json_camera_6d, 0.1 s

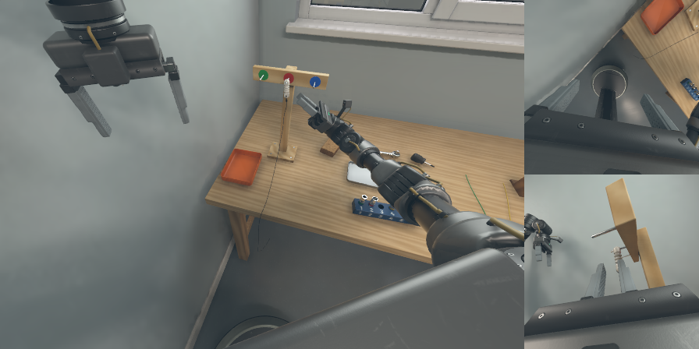R 127 -245 680, -79 -48 -38, 11 -73 68, 23. L -187 -86 333, 0 66 75, 96 -22 19, 110. Camera 653, 0 -66 -75
{"right": {"position": [0.127, -0.245, 0.680], "rotation": [0.603, -0.491, -0.629, 0.112, -0.728, 0.676], "gripper": 0.023}, "left": {"position": [-0.187, -0.086, 0.333], "rotation": [-0.294, -0.720, 0.629, 0.956, -0.222, 0.194], "gripper": 0.110}}

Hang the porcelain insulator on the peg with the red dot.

{"right": {"position": [0.144, -0.211, 0.661], "rotation": [0.604, -0.493, -0.626, 0.104, -0.730, 0.676], "gripper": 0.037}, "left": {"position": [-0.186, -0.086, 0.333], "rotation": [-0.294, -0.720, 0.628, 0.956, -0.222, 0.194], "gripper": 0.110}}
